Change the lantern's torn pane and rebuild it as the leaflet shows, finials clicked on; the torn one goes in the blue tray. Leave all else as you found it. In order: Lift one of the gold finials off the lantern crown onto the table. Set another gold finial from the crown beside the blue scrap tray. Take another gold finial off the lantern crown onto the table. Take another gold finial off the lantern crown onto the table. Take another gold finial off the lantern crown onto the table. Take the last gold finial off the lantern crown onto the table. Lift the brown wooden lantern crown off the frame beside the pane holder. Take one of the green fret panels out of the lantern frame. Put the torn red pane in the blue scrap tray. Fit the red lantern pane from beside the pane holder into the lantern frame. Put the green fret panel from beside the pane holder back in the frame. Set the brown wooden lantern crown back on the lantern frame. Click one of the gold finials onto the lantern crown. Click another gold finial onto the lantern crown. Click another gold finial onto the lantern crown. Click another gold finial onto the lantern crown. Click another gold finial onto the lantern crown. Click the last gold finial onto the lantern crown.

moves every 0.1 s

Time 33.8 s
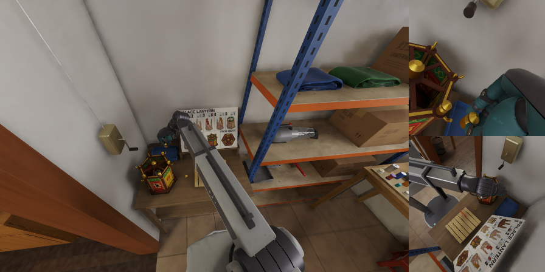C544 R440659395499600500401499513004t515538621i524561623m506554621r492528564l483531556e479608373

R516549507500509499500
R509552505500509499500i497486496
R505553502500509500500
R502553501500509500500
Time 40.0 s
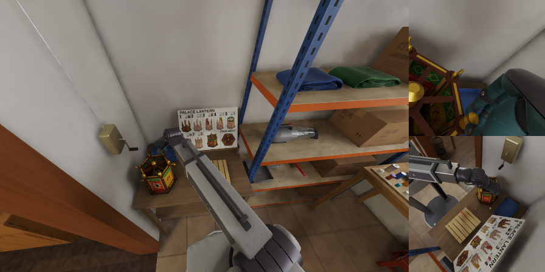C544 R434666386500600500418500558003t514539621i525560622m506552620r492528567l483530558e473616353

R500487501t504517493i497490497m500499499r500500497
R501485501t504514494i497490497r500500497
R502490501t504513495i497488497
R501496501t504515493i496484495m500498499r500501498
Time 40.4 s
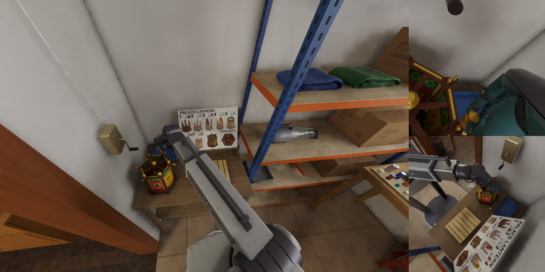C544 R434661386500600500418500558003t514540621i525563623m506553620r492528565l483531556e473611353

R501499501t504519490i496481494m500496498
hold
Rt505521490
Rt505522489
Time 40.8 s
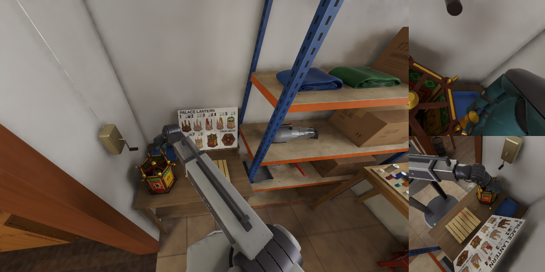C544 R434660386500600500418500558002t515540621i524562623m506552620r492529564l483531556e473611353

R508500502t504520491i497485496
R520500502t504518492i497486496m500498499
R533504503t504516493m500499500
R542512503i497487496
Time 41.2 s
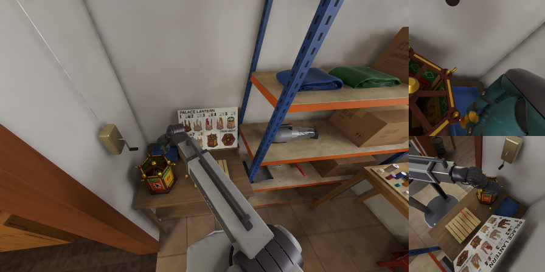C544 R441661387500600500418500558002t515540621i524562623m506552620r492529564l483531556e480612353

R540525503t504516493
R529539503t504515493m500501500
R518549503
R510552502t503515494i498488497
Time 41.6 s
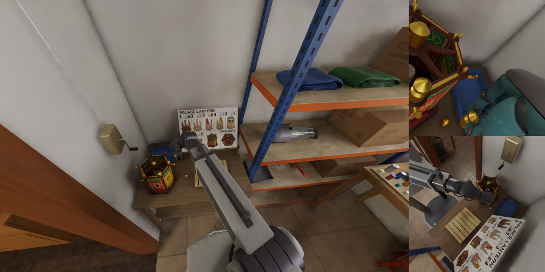C544 R454676387500600499418500558003t515539621i523562623m506552620r492529564l483531556e490624353

R507553501m500501501
R506552501t503514494i498487497
R505550501
R504545501501500500500i498485496
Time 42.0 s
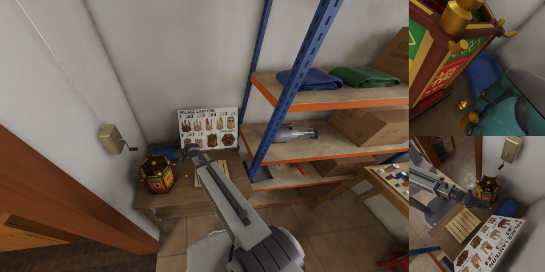C544 R456699387500600499418500558003t515539621i524562623m506552620r492529564l483531556e492643353

R503536501
R502529501
R501522501i497488497
R501517501
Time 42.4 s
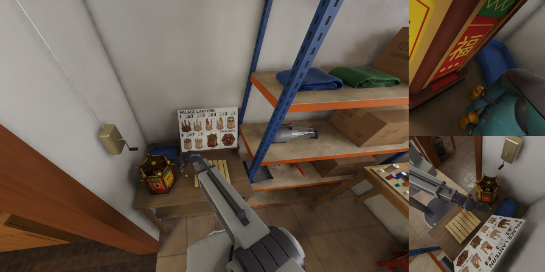C544 R457712387500600500418500558003t514539621i524561623m506552620r492529564l483531556e492654353

R501510501
R501504500
R501502500
hold
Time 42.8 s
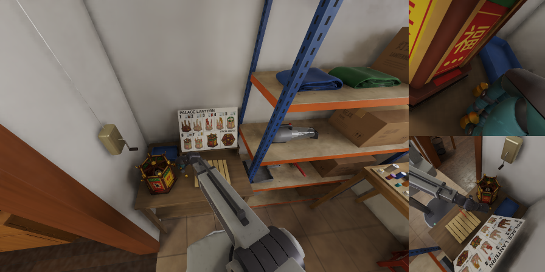C544 R457715388500600500418500558003t514539621i523562623m506552620r492529564l483531556e492656354

hold
R501501500t502507497i499494498
Rt499500500i500499500m500499500r500501500
Rt500499500i500501500m500501500r500501500
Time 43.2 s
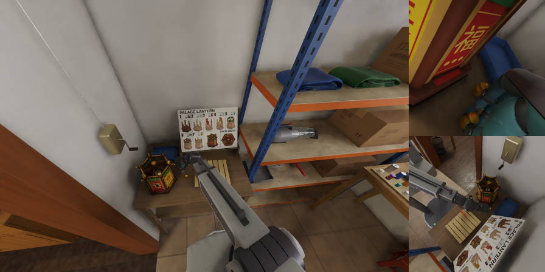C544 R457714388500600500418500558003t514538621i523562623m506552620r492529564l483531556e492656354

R501500500r500499500
Rt500499500i500501500m500502500r500499500
R500499501m500503500
R500498501t500495500i499504500m500508501
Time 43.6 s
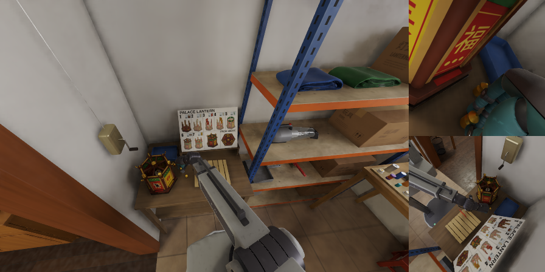C544 R457714387500600500418500558007t514537621i524564623m506553620r493529565l483531556e492656353

R501495501t501489500i500511500m500516502r499501506l500500502
R501486500500502500500i500509500l499500509
R501476500500505500500i500502500m501508502l499500506
R500469499500510500500i500497499r500501504l500500507
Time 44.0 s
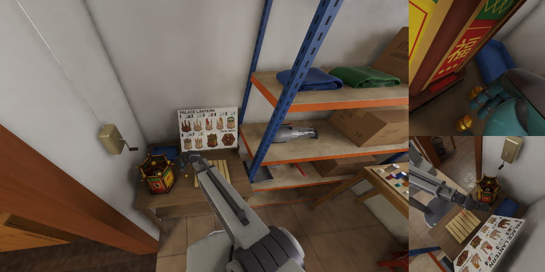C544 R457709387500600500420500560029t515526621i523573623m506568622r492530571l482531563e492651352

R499465497500515500500t500500501r500501503l500500505
R498465495500518500500m500501500r500501503l500501505
R497465494500519500500i500499500r500501503l500501504
R497465494500518500500r499501503
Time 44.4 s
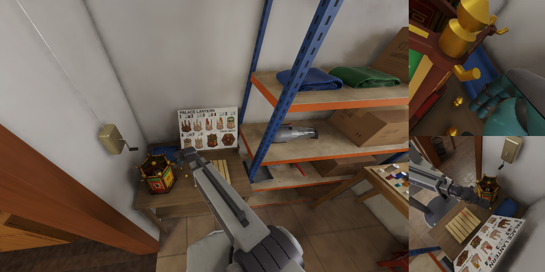C544 R456694385500600500438500578028t515526622i523569623m506569623r492531575l482531568e488638345

R497465494500518500500l500501502
R497465493500518501500r500500501l500501502
R497465493500518501500r500500501
R497464494499519500500
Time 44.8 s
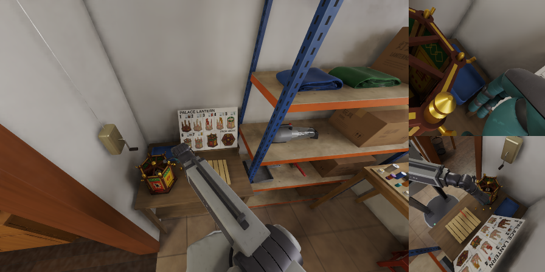C544 R454678382499600501460499592028t515526622i523569623m506569623r491532578l482532570e483626338

R496465494499519500500
R496465494500518500500
R497466494500518499500
R496468492499518499500
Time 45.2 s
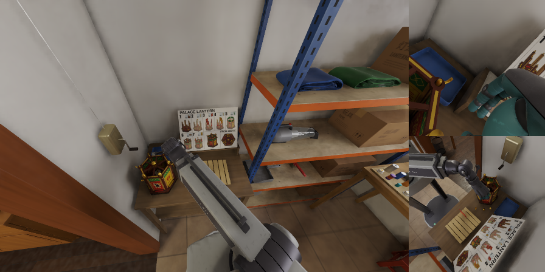C544 R453665380500600501483499599028t515526622i523569623m506569623r491532578l482532570e476614333

R494472489499518500500
R489484482499518500500
R486497476499518500500
R488511479499516500500
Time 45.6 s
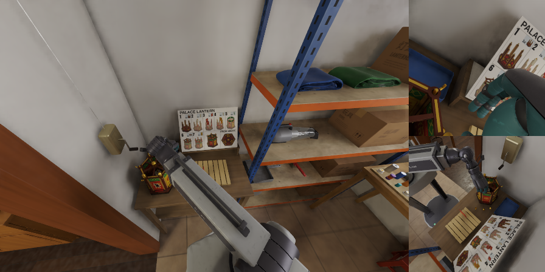C544 R448656372500600501514500599028t515526622i523569623m506569623r491532578l482532570e467608327

R493518488499513500500
R498513496499508499500
hold
R501501501500500500500
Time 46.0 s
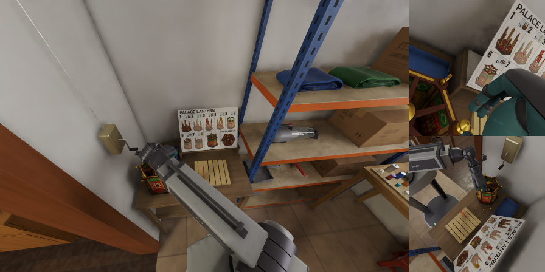C544 R446660368500600500527500596028t515526622i523569623m506569623r491532578l482532570e462612324

hold
hold
R501508501499500500500t500503500i500499500m500499500
R502516501t500506500i500496500m500496500
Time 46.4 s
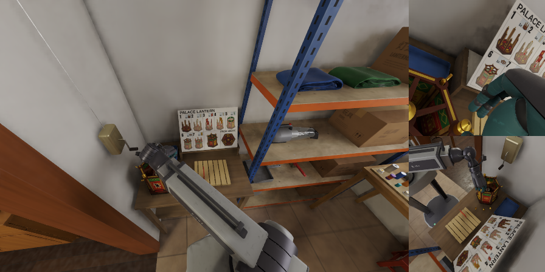C544 R446662368500600500526500596027t515527622i523569623m506569623r491532578l482532570e462613324

R502516501499500500500i500496500m500496500
R502511501t500505500i500495500m500496500
R501505501t500505500i500495500m500496501
Rt500505499i500495499m500496500
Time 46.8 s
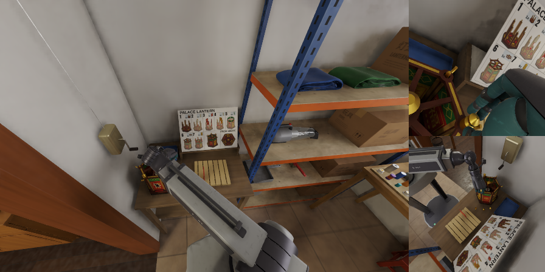C544 R447667368500600499526500596015t515534622i523563623m506564623r491532578l482532570e462617325

R501500501t500502500i500495499m500495500
Rt500499499i500501500m500494499
Rt500499500i500503501m500495500
Rt502512496i499497499m500496498r500499498l501500499
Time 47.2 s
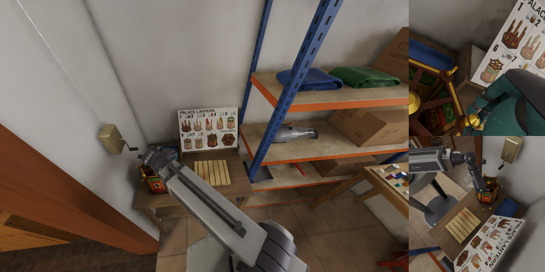C544 R447667368500600499526500596011t515533622i523562623m506558623r491532578l482532570e462617325

Rt503523491i499490498m499492496r500499496l501499496
Rt502519492i499492498m499494496l502499496
Rt503519492i499491498r500499496l502500496
Rt503521490i498489497m500495497r500499496l502500496
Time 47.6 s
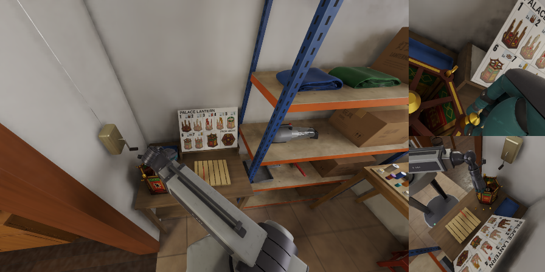C544 R447667368500600499526501596005t515537621i524561623m505555621r491531575l483531566e462617325

Rt504524488i498488496m500494497r500499496l501499496
Rt504526487i498487496m500493497r500499496l501499496
R501498502t504527486i498486496r500499496l500499496
R501496502m500493496r500499496
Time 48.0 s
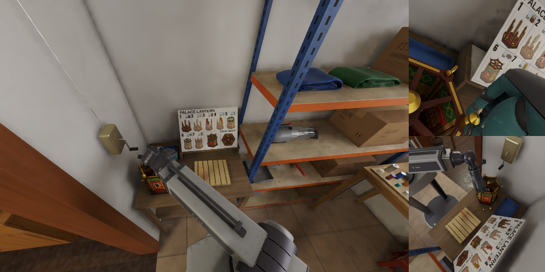C544 R447667368500600499526501596004t515538621i524560622m506554621r492529570l484530560e462617325

R501492502i497486495r500499496l500500498
R501489502t504524488i497488496m500495497r500500496l500501498
R501487501t503516493i497491497m500498499r500500496
R501485501t502515493i498490497r500500496
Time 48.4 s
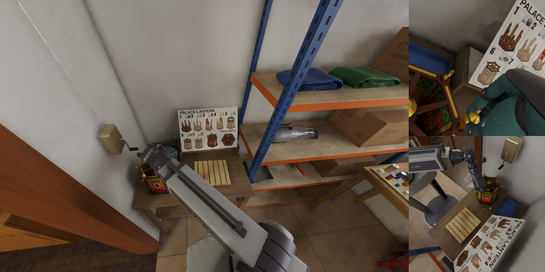C544 R447663368500600499526501596004t515539621i524562623m506555621r492529566l483531557e462613325

R501490501t502516493i498488497m499497499
Rt502517492m499496498r500500497
hold
hold
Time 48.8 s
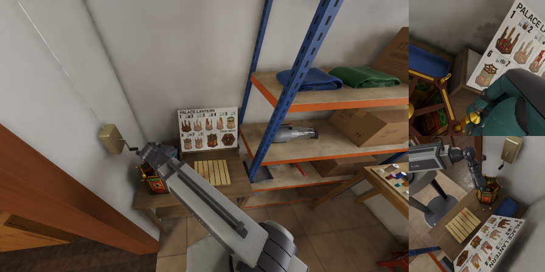C544 R447660368500600499526501596004t514539621i524562623m505555621r492528564l483531556e462611325

R509500510500496500500t503515493i498489497m500497499
R519500520500491500500t503514494i498490497m501499499
R528501529500487500500t503512495m501499500
R533503534500484500500t503514494
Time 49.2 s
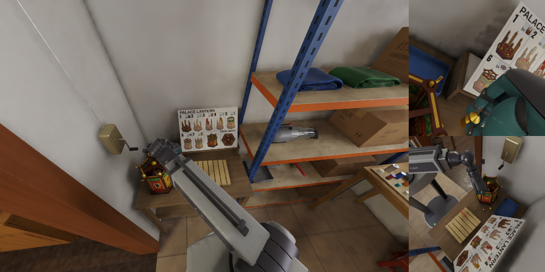C544 R452660373500600499518501598005t515539621i524562623m506556621r492528564l483531556e470612330

R533514534501482501500t503515494i498488497m500497499
R529526530501482501500t502516493
R522537523501482500500
R515545516501483500500t502515493
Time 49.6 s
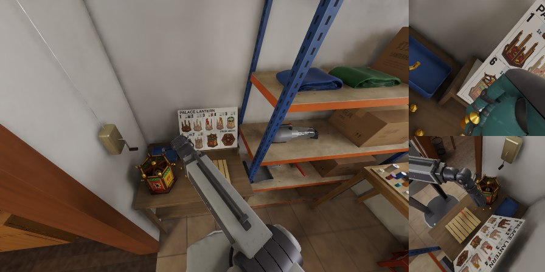C544 R464668386500600499492501600005t515539621i524562623m506555621r492528564l483531556e485620340

R510549510501483500500
R507550507500482500500
R505551505500482501500
R505550504501483501500
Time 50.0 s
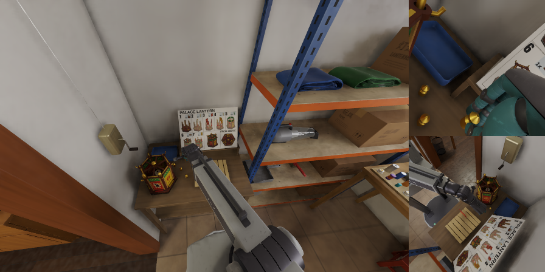C544 R468689390501600499466501594005t515539621i524561623m506555621r492528564l483531556e493637345

R504545504501485500500
R503539503500486500500t503515494m500498500
R502532502500490501500
R502525501500493501500
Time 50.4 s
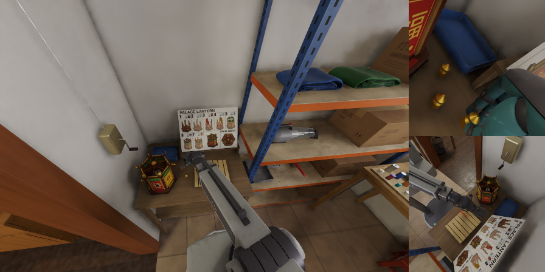C544 R469709391500600500446500584005t515538621i524561623m506555621r492528564l483531556e497651349

R501518501
R501513501t503513495i498490497m500501500
R501507501t503510496i498492498m500502500
hold
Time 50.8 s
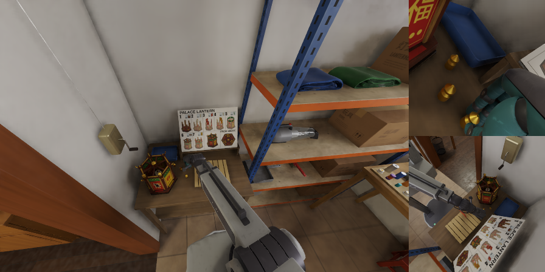C544 R469714392500600500443500582005t515538621i524561623m506555621r492528564l483531556e498656349

Rt503511495i498490497m500501500
Rt503513495i498488497m500498500
Rt502510496i498491498r500500499
Rt501504499i499497500m500499500
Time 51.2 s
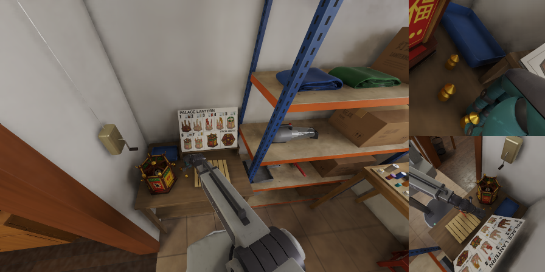C544 R469715392500600501443499582005t515538621i524561623m506556621r492528564l483531556e498656350

R501500501t500499500i500501500m500501500r499500500l500500499
Ri500502500m500502500r499500500l500500499
Rm500502500r500500499l500500501
Rt500499500i500501500m500503500r501500500l500500501
R500499500t500497500i500504500m500504500
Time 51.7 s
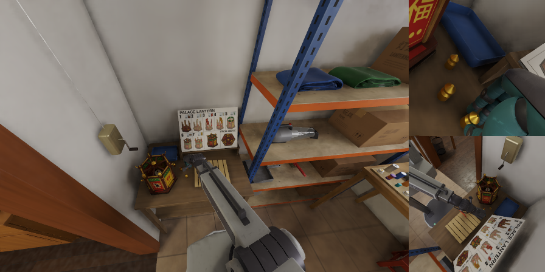C544 R469714392500600500443500582009t515536621i524564623m506558621r492528564l482531556e498656349

R500497500t500491500i500508500m500508501r500500503l500500502
R501494501500499500500t500490500m500509501r500499505l500500508
R501485501500498500500i500503500r499502508l500500510
R501474500500495500500t500497501i500499500r500501504l500500506
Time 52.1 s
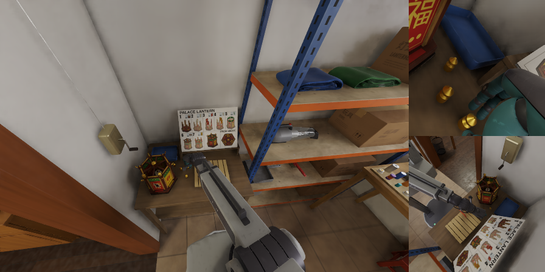C544 R469713391500600500443500582026t515528621i524571623m506566622r492528569l482531561e498653349

R498463496500490500500m500502501r499503506
R495456493500484500500l500501502
R493454490499482500500m500501500r500501503
R493454490499481500500r500501503l500501505
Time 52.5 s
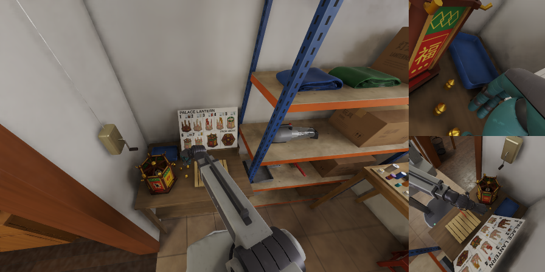C544 R467696389500600501429500571028t515526622i524570623m506569623r491531576l482531566e499639350

R493454489499481500500
R492454489499481501500
R491454487500481501500
R490456485500481500500
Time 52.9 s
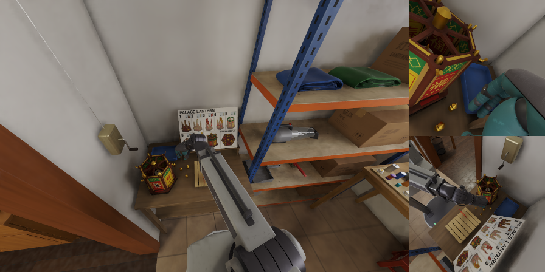C544 R463674383500600501411500546028t515526622i524569623m506569623r491532578l482532570e499623351

R487459481499481500500
R483463477499481500500
R479471472499481500500
R477480468499481501500
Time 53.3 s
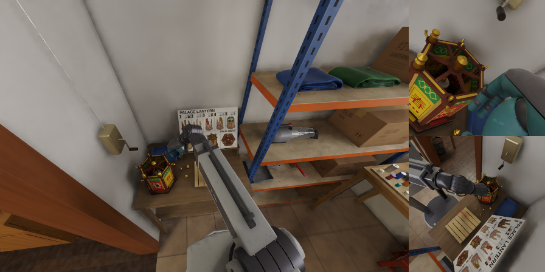C544 R456658373501600501402500520028t515526622i524569623m506569623r491532578l482532570e495610349

R474489464499481501500
R473497462499481500500
R472501462499481500500
R474503464499482500500
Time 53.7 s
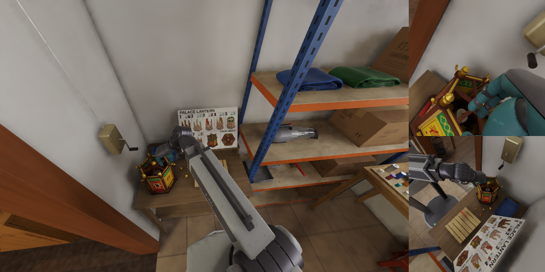C544 R444656357500600501400501492028t515526622i524569623m506569623r491532578l482532570e485608342

R482510475498485500500
R490517487499488501500
R496513495499493501500
R499505499
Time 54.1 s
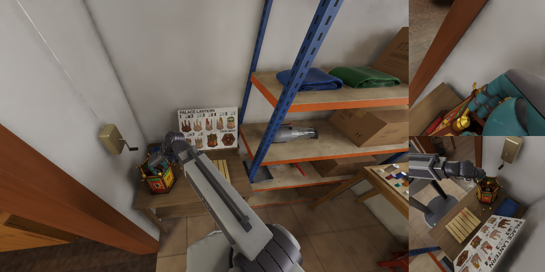C544 R439660350500600501403500475028t515526622i524569623m506569623r491532578l482532570e480612340

hold
hold
R500508502t500503500i500497500m500499500
R499516502t500506500i500494500m500496500
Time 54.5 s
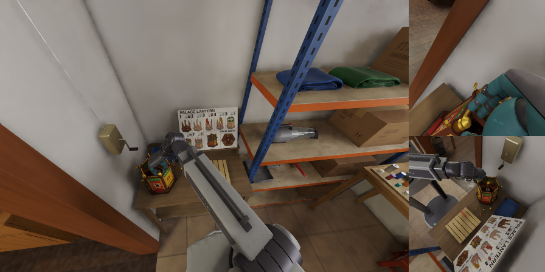C544 R438661350500600500403500475028t515526622i524569623m506569623r491532578l482532570e479613340

R500516501i500494500
R501511501t500505499i500493499m500496500
R501505501t500505500i500494499m500496500
Ri499499500m500496500
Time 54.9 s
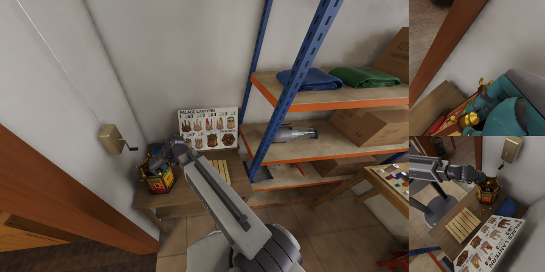C544 R438667350500600500403500475016t515533622i524563623m506565623r491532578l482532570e479617340

Rt500504500m500496500
Rt500504500m500496500
Rm500496500
Rt500501499i500498500m501500500
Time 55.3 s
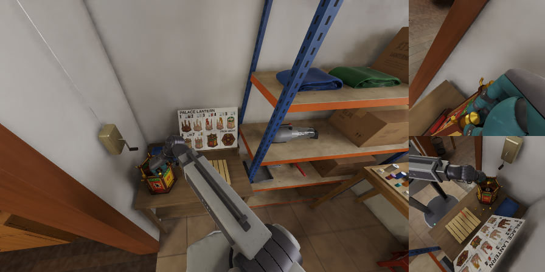C544 R438667350500600500403500475010t515537622i524563623m506560623r491532578l482532570e479617340

Rt502512495i499492498m500496498r500499497l501500499
Rt503522489i498486496m499491495r500499496l501499496
Rt503520491i498487497r500499496l502499496
Rr500499496l502499496
